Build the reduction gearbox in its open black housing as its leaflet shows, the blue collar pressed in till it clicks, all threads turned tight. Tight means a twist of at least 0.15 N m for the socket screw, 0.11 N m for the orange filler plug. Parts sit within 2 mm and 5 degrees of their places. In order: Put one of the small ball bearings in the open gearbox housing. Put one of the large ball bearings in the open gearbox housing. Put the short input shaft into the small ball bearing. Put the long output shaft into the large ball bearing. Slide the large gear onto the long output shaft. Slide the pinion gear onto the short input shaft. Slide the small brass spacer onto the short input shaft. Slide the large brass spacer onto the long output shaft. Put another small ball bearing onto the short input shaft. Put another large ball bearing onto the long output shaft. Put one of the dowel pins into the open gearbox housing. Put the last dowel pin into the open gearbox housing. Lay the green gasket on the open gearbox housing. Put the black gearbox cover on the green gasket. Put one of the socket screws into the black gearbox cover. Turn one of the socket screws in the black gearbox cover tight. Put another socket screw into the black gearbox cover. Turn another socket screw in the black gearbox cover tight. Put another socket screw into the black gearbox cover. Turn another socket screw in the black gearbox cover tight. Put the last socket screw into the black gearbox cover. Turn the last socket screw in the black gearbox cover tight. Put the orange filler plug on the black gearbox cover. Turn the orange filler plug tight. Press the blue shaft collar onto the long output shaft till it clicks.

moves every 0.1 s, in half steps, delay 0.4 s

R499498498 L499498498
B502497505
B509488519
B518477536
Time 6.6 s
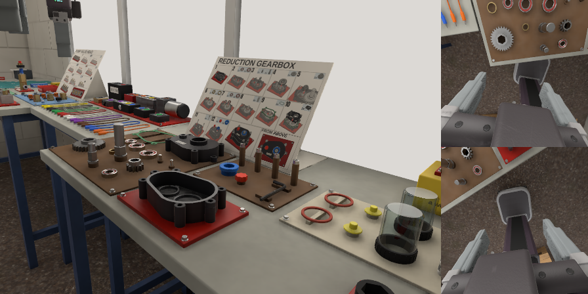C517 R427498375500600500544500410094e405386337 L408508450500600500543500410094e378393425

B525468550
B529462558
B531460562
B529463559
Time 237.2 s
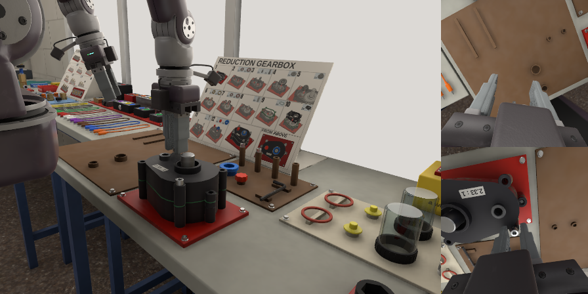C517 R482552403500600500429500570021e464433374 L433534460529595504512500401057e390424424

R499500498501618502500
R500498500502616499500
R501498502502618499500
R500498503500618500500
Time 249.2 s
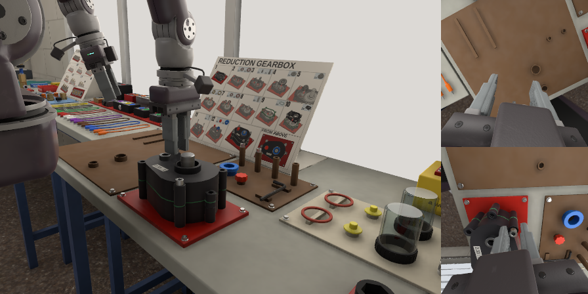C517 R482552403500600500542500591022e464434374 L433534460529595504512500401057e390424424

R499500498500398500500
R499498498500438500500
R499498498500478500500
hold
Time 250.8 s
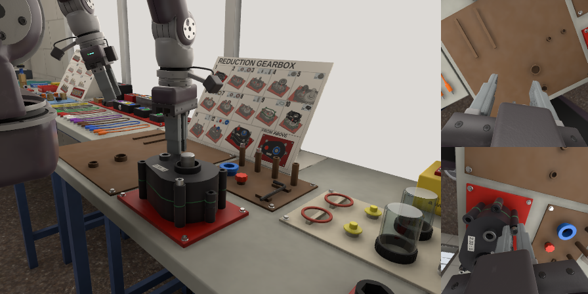C517 R482552402500600500556500583012e463434374 L433534459529595504512500401057e390424424

R502498506502618499500
R502498506504616499500
R502498506504616499500
R503498505502618499500
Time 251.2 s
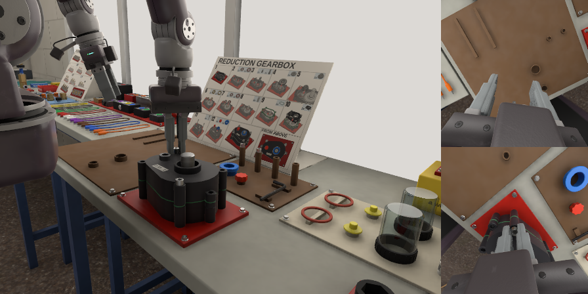C517 R482552402500600499600500508012e463434374 L433534459529595504512500401057e390424424

R503498505502618499500
R505498504503616498500
R505498504503616498500
R506498501503618498500
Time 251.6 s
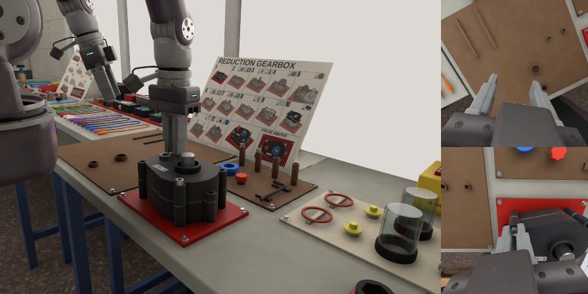C517 R482552402500600499568500427012e463434374 L433534460530595504512500401057e390424424

R506498501503618498500
R506498501502618499500
R504498499502616499500
R504498499502616499500
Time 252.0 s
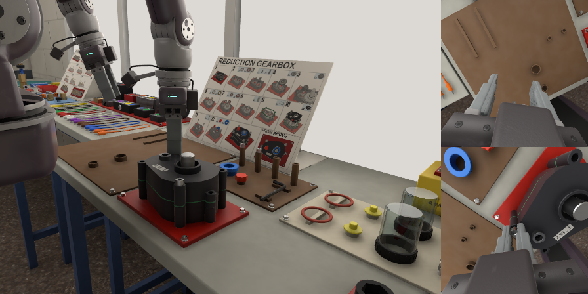C517 R481552403500600499486499401012e463434374 L433534460530595504512500401057e390424424

R504496499502616499500
R503496498502618499500
R502496499502610499500
R502496499499568498500
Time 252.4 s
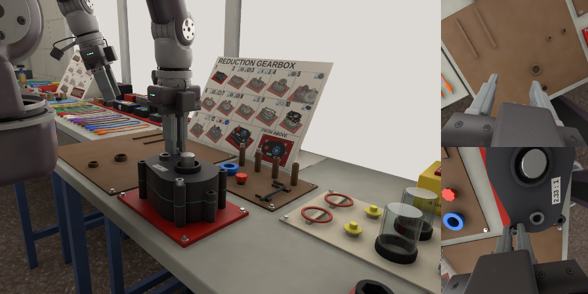C517 R482553403500600500414500449012e464434374 L433534460530595504512500401057e390424424

hold
R502496499502502499500
R502496499502500499500
R499498498500500500500
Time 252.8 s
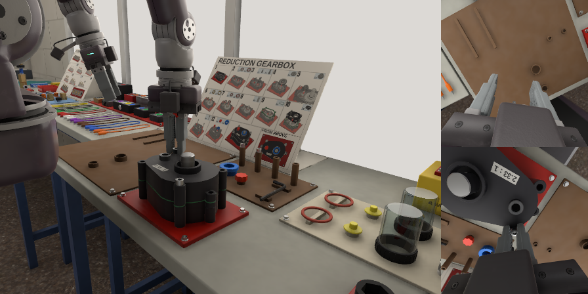C517 R482553403500600500404500529012e463434374 L433534460529595504512500401057e390424424

hold
hold
hold
R500498497500454500510
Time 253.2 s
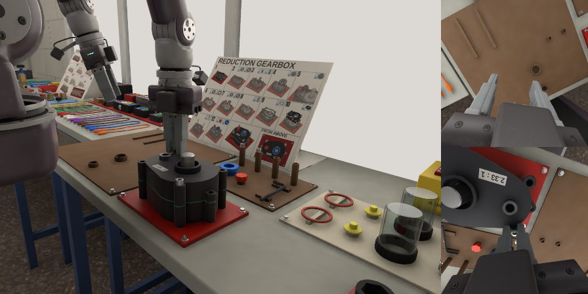C517 R482553403500600500406500533012e464434374 L433534460529595504512500401057e390424424

R500496497500406500509
R499498498499392498500
R499498498500392500500
R499498498500392500500
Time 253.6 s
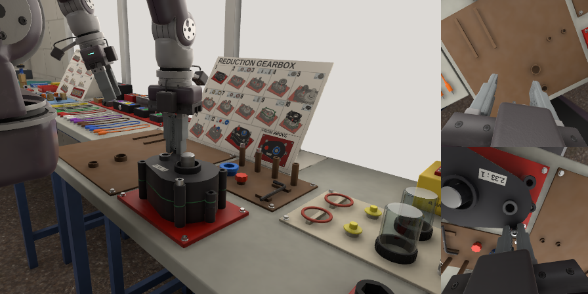C517 R482553403500600500402500520022e464434373 L433534460529595504512500401057e390424424

R499498498500390500500
R499500498500390500500
R499500498500392500500
R498498497499394498500
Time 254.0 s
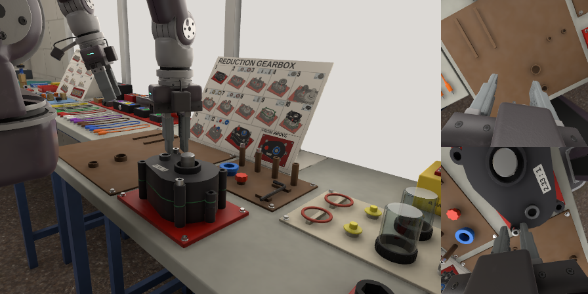C517 R482552403500600500420500441021e463434373 L433534460529595504512500401057e390424424

R498498497499392498500
R499498498498390501500
R500498497498390501500
R500500497500392500500
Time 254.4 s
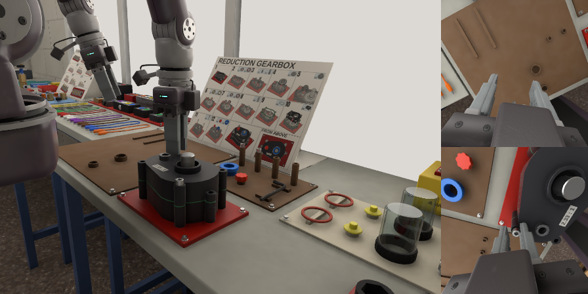C517 R482552403501600500490500401021e463434373 L433534460529595504512500401057e390424424

R499500498499392498500
R499498498499390498500
R499498498500392500500
R499498498500392500500
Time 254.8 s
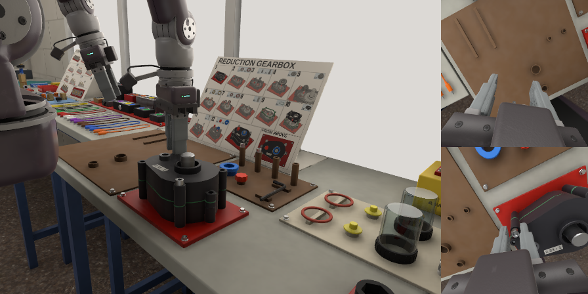C517 R482552403500600500567500426021e464434373 L433534460529595504512500401057e390424424

R499498498499390498500
R499498498499392498500
R499498498500392500500
R499498498498392501500
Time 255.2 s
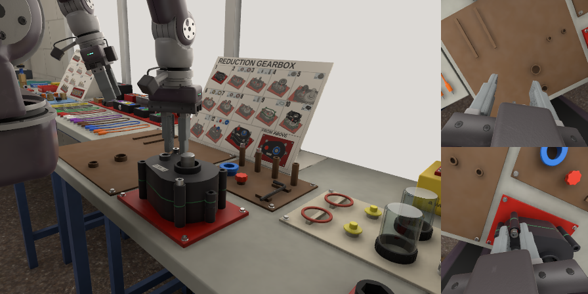C517 R482552403500600500600500500021e464434373 L433534460529595504512500401057e390424424

R499498498499392498500
R499500498500390500500
R499500498500392500500
R499498498500392500500
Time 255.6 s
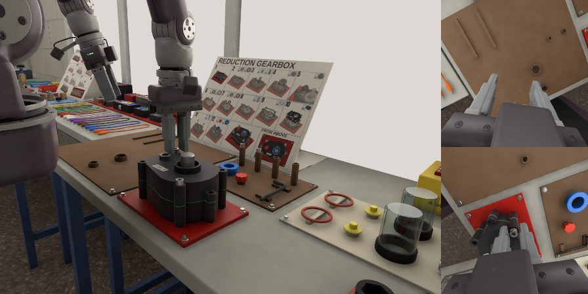C517 R482552403500600500568500574021e464434374 L433534460529595504512500401057e390424424

R499498498500390500500
R499498498500390500500
R499498498499398498500
R499498498500438500500
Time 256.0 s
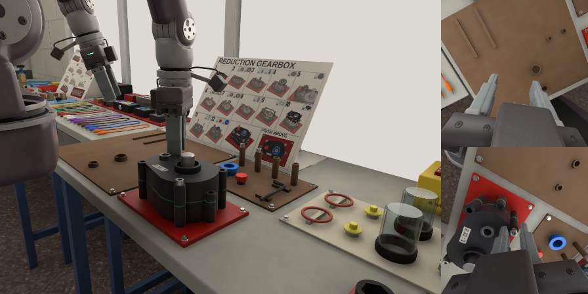C517 R482552403500600500491500600021e464434374 L433534460529595504512500401057e390424424

R500498497500480500500
hold
hold
R499498498502550499479
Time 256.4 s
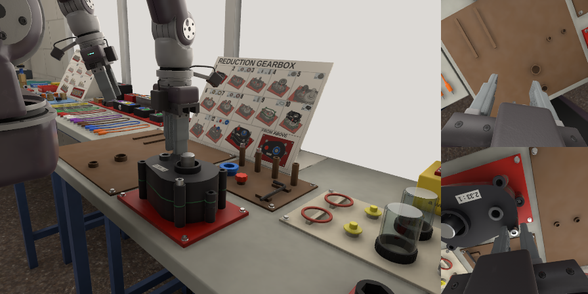C517 R482552403500600500430500571021e464434374 L433534460529595504512500401057e390424424

R499498498502600499500
R499498498503616500500
R497498500503618500500
R497498500501618502500
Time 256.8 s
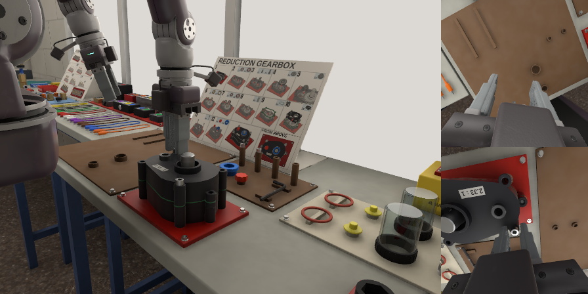C517 R482552403501600500440500580017e463434374 L433534460529595504512500401057e390424424

R497498502500616500500
R497498502500618500500
R498498504503618500500
R498498504503618500500
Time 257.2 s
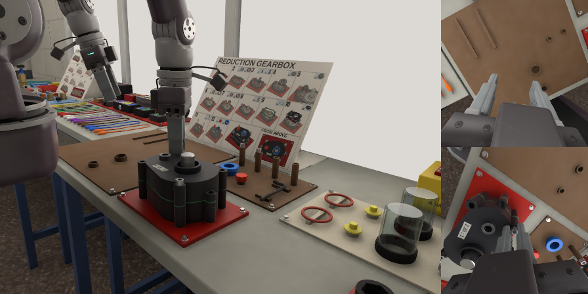C517 R482552403500600500525500597012e464434373 L433534460529595504512500401057e390424424

R499498506503618500500
R499498506502618499500
R502498506502618499500
R502498506504616499500
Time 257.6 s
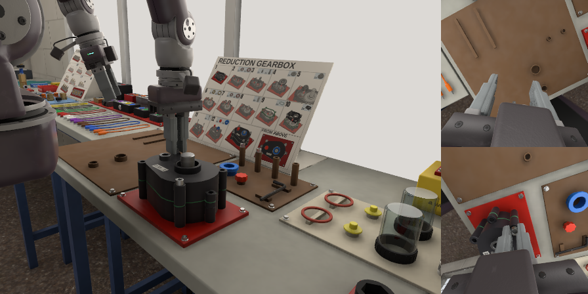C517 R482552402500600499591500541012e463434373 L433534459529595504512500401057e390424424

R502498506503618498500
R503498505503618498500
R503498505503618498500
R505498504504616499500
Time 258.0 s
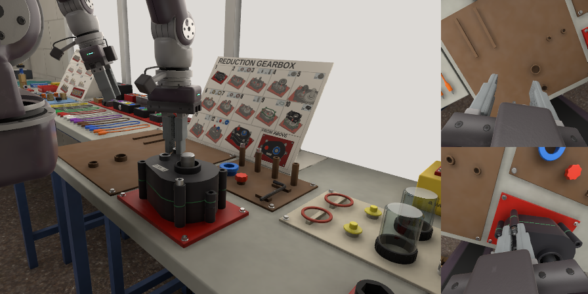C517 R482552402500600499589500454012e463434374 L433534460530595504512500401057e390424424

R505498504504616499500
R507498503502616499500
R506498501502618499500
R506498501502618499500
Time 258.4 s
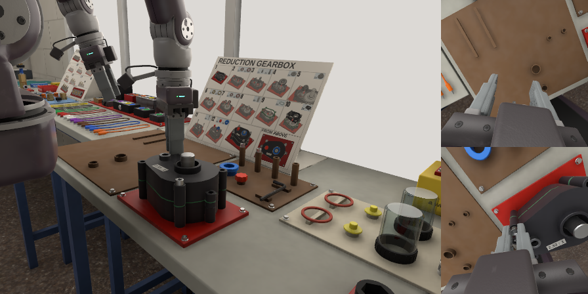C517 R481552403500600499519499402012e463434373 L433534460530595504512500401057e390424424

R504498499502618499500
R504498499500618497500
R503498498500616497500
R503498498502616499500
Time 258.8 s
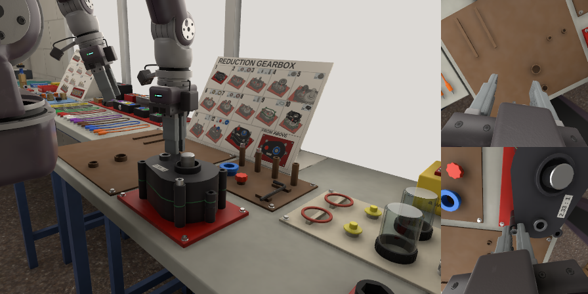C517 R482552403499600500435499424012e463434374 L433534460530595504512500401057e390424424

R503498498502610499500
R500496497500568497500
R500496497499524498500
R500496497500504500500
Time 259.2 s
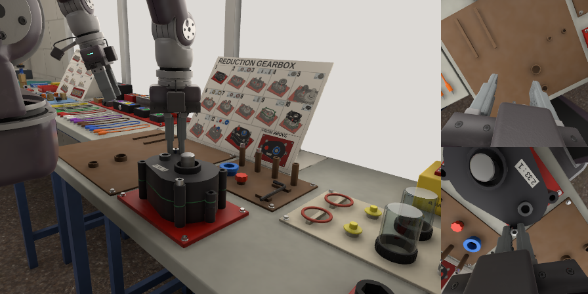C517 R482553403500600500400500503012e464434373 L433534460529595504512500401057e390424424

hold
hold
R500496497500452500510
R500496497500406500509
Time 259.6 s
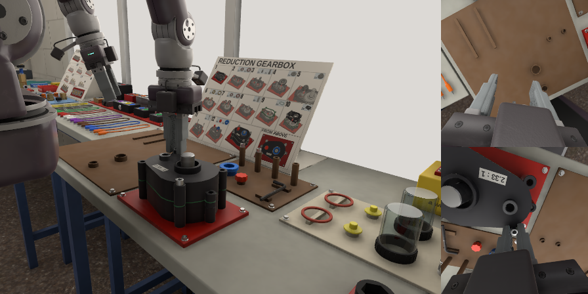C517 R482553403500600500406500533012e463434373 L433534460529595504512500401057e390424424

R500498497500392500500
R499500498500390500500
R499500498499390498500
R499498498499392498500
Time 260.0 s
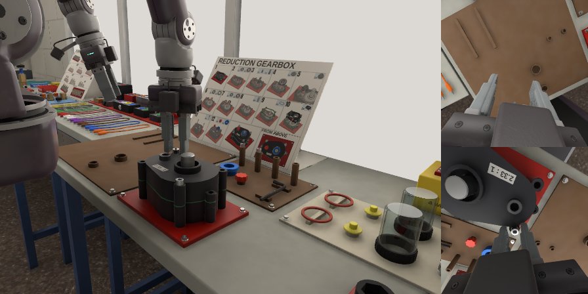C517 R482552403500600500400500499021e463434373 L433534460529595504512500401057e390424424

R499498498500392500500
R499498498498392501500
R498500497498392501500
R499500498500390500500
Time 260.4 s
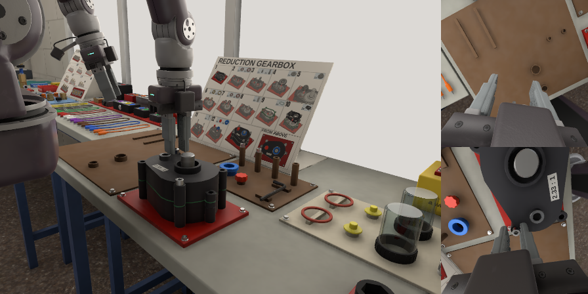C517 R482552403501600500434501425021e463434373 L433534460529595504512500401057e390424424

R499498498500390500500
R499498498500392500500
R499498498499392498500
R499498498499392498500
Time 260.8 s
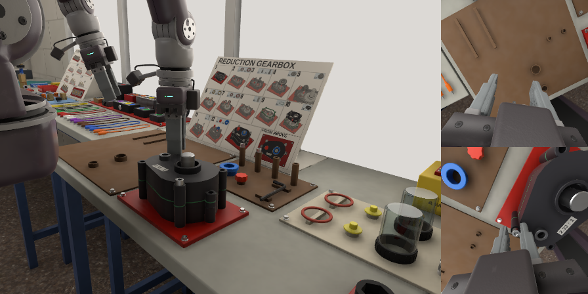C517 R482552403500600500511500401021e463434373 L433534460529595504512500401057e390424424

R499498498500392500500
R498500497498392501500
R498500497497390500500
R499498498499392498500
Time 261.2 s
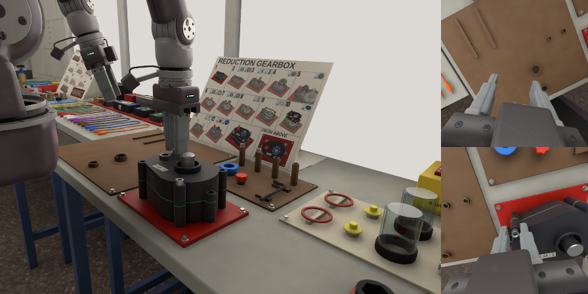C517 R482552403501600500581500442021e463434373 L433534460529595504512500401057e390424424

R500498500500392500500
R499498498500392500500
R500498497500390500500
R500498497500390500500
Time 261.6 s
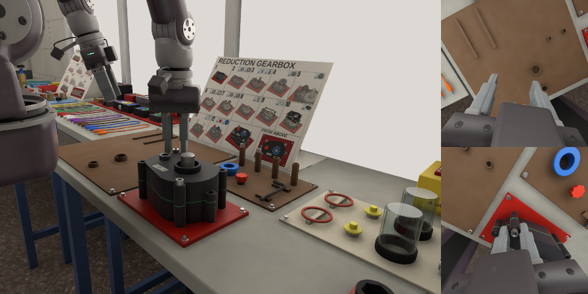C517 R482552403500600500598500521021e463434374 L433534460529595504512500401057e390424424

R499498498500392500500
R499498498500392500500
R499498498499390498500
R499498498499390498500
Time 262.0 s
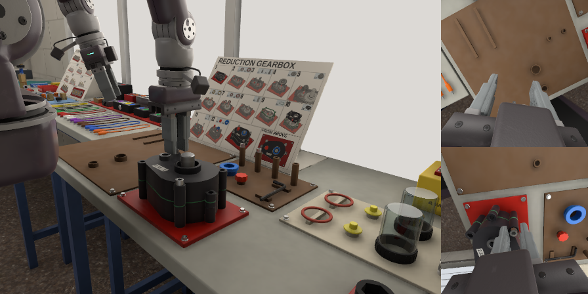C517 R482552403500600500550500587021e464434374 L433534460529595504512500401057e390424424

R499498498500392500500
R499500498500398500500
R499500498500438500500
R499498498500480500500
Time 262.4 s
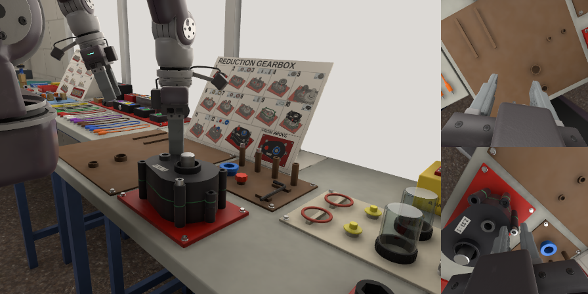C517 R482552403501600500470501595021e463434374 L433534460529595504512500401057e390424424

hold
hold
R499498498500548500479
R499498498503594500500
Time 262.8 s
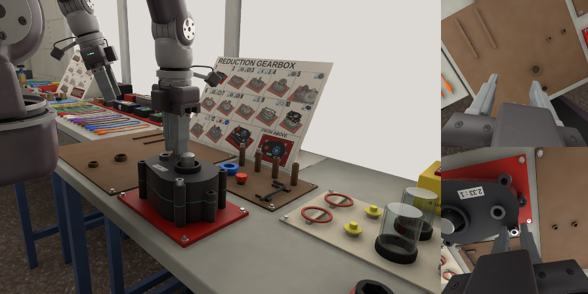C517 R482552403500600500428500570021e463434374 L433534460529595504512500401057e390424424

R499498498503608500500
R497498500500608500500
R497500500500608500500
R498500501500608500500
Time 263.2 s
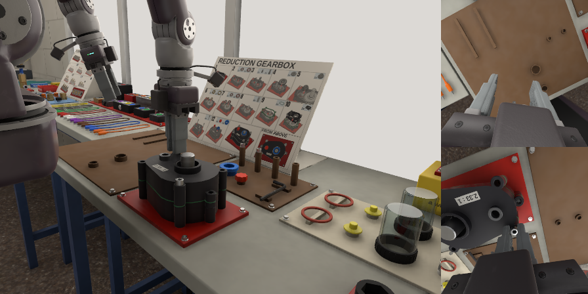C517 R482552403500600500457500590012e463434374 L433534460529595504512500401057e390424424

R497500502503608500500
R497500502503610500500
R498500504503608500500
R498500504502608499500
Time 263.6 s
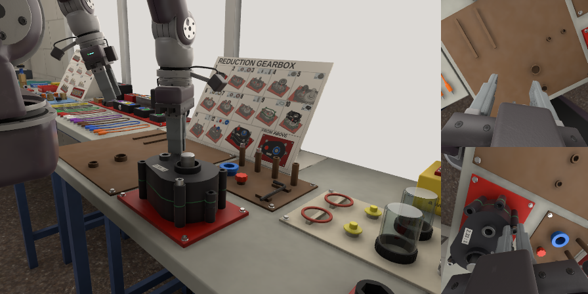C517 R482552402500600499537500593011e464434374 L433534460529595504512500401057e390424424

R499500506503610500500
R499500506503608500500
R502500506503608500500
R502498506503608500500
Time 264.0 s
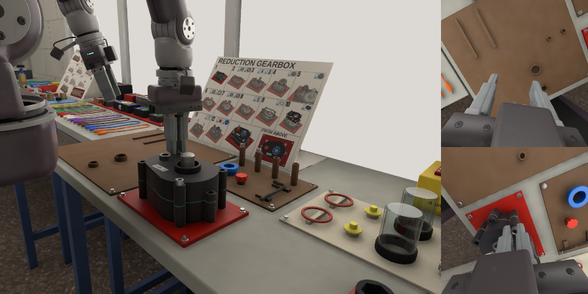C517 R482552402501600499594500535011e463434373 L433534459529595504512500401057e390424424

R502498506502610499500
R503498505503610498500
R503498505503608498500
R505498504503610498500
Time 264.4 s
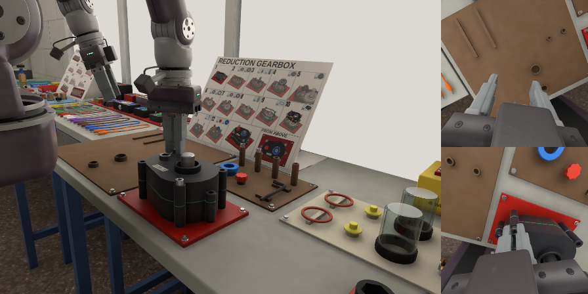C517 R482552402500600499589500454011e463434373 L433534459530595504512500401057e390424424

R505498504502610499500
R505498504502608499500
R506498501503608498500
R506498501503610498500
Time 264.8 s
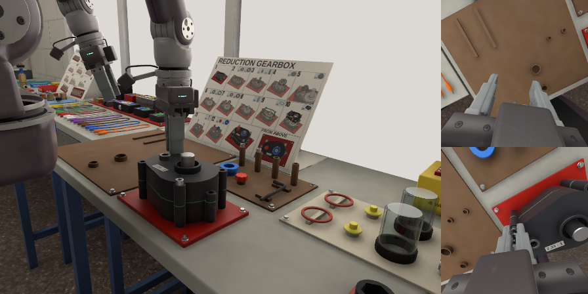C517 R481552403500600499525499403011e463434374 L433534460530595504512500401057e390424424

R506498501502610499500
R500500497500496500500
hold
hold
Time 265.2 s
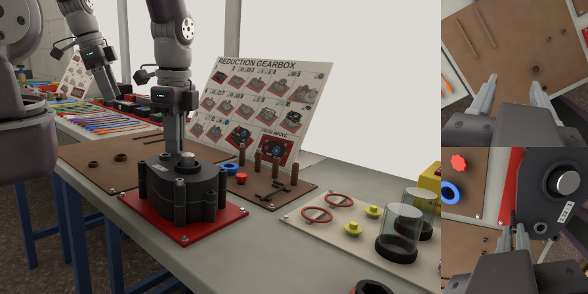C517 R482552403500600500446500416011e463434373 L433534460530595504512500401057e390424424

R500500497500498500500
hold
R500500497500498500510
R500500497500464500500
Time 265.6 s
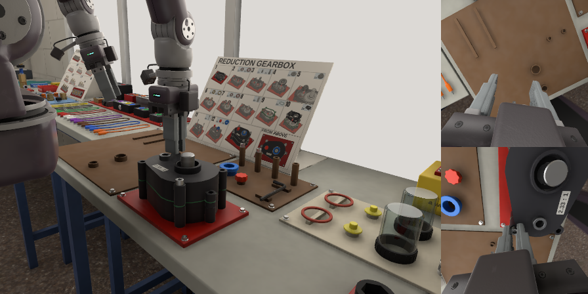C517 R482552403500600500447500415011e463434373 L433534460529595504512500401057e390424424

R499500498500418500500
R499498498500394500500
R499498498500388500500
R499498498500420500500
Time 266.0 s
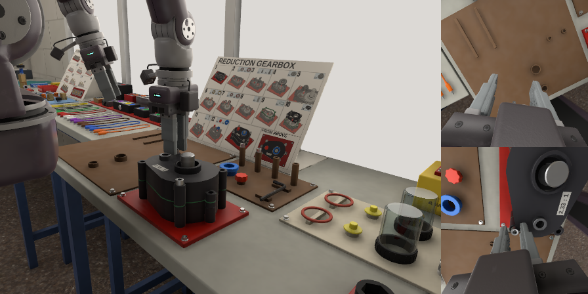C517 R482552403499600500457500410021e463434373 L433534460529595504512500401057e390424424

R499498498500468500500
hold
hold
R499498498500542500479
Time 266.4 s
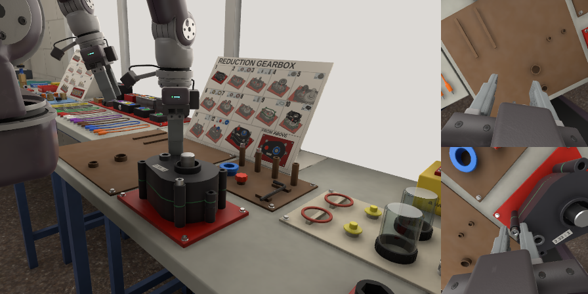C517 R482552403499600500529500404021e463434373 L433534460529595504512500401057e390424424

R499498498500584500500
R499500498500596500500
R497500500500598500500
R497500500500598500500
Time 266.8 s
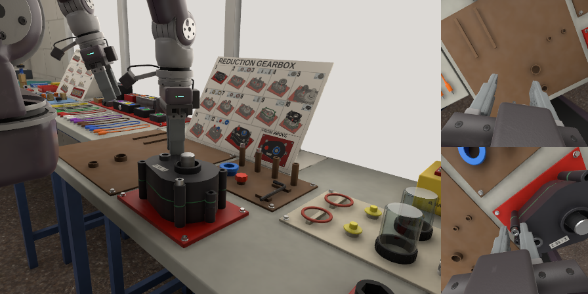C517 R482552403499600500519500402019e463434373 L433534460529595504512500401057e390424424

R500500500500598500500
R500500497500598500500
R500500497500598500500
R499500498500600500500
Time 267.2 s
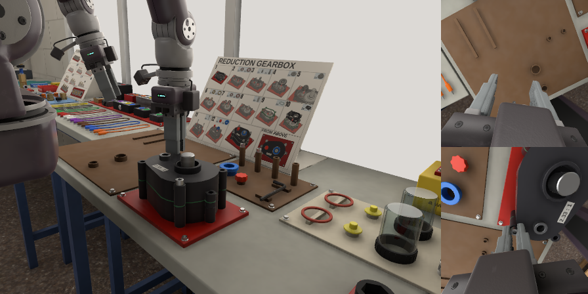C517 R482552403499600500447500415011e463434373 L433534460529595504512500401057e390424424

R499500498499600498500
R498500497499598498500
R498500497500590500500
R498500497500556500500
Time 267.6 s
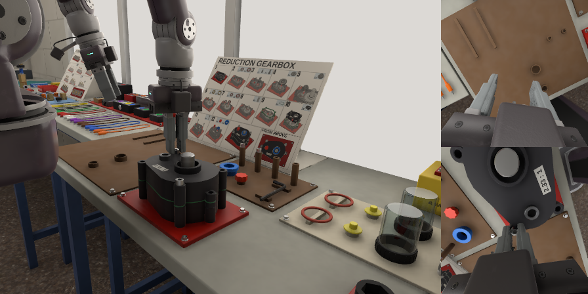C517 R482552403499600500404499474013e464434373 L433534460529595504512500401057e390424424

R496500498500522500500
hold
hold
R499498498500500500500
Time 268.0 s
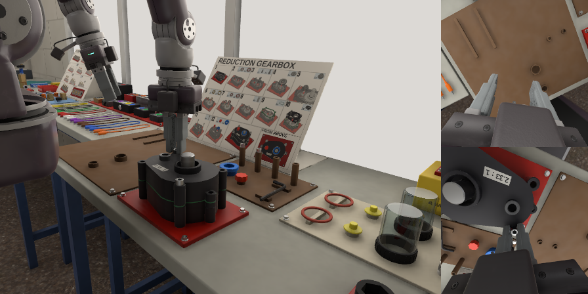C517 R482552403500600500406500533011e463434373 L433534460529595504512500401057e390424424

hold
hold
hold
R499498498500500500510
hold
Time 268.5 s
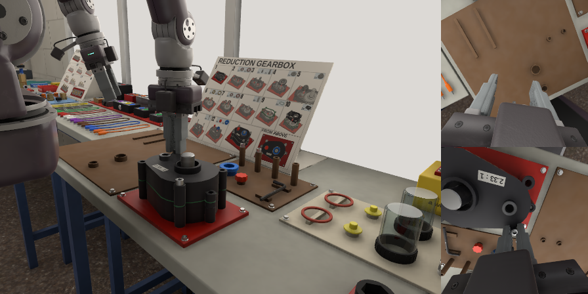C517 R482552403500600500406500535011e463434373 L433534460529595504512500401057e390424424

hold
hold
hold
hold
R499484498500490500500
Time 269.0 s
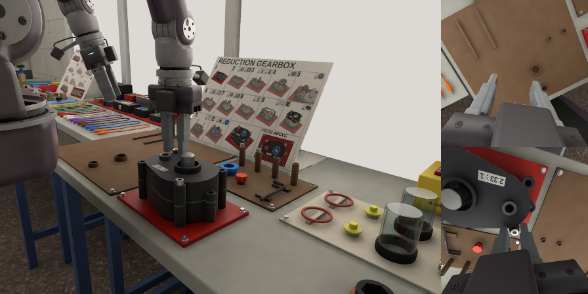C517 R482552403500600500406500535021e463434373 L433534460529595504512500401057e390424424

R501472502500478500500
R515470507500458500500
R530474515500438500506
R538484519500430500500
R543494523500430500500
R543502523500430500500
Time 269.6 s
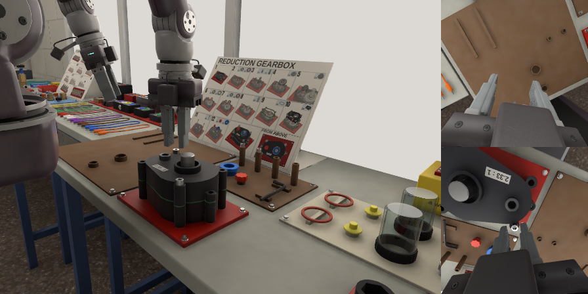C517 R483548404500600500402500518021e463432371 L433534460529595504512500401057e390424424

R542504522500430500500
R542504522500430500500
R542502524500430500500
R542502524500430500500
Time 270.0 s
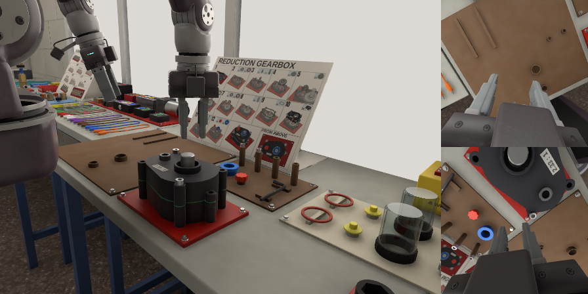C517 R493546409499600500406499465027e467434374 L433534460529595504512500401057e390424424

R543504523500428500500
R543504523502428499500
R542504522502430499500
R542502522502430499500
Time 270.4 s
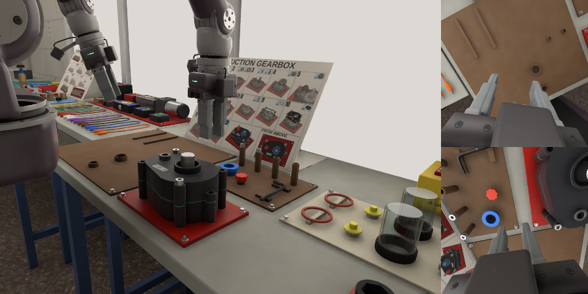C517 R502547415499600499438498422027e473439378 L433534460530595504512500401057e390424424

R542504522500430500500
R543504523500430500500
R542504524502430499500
R542504524502430499500
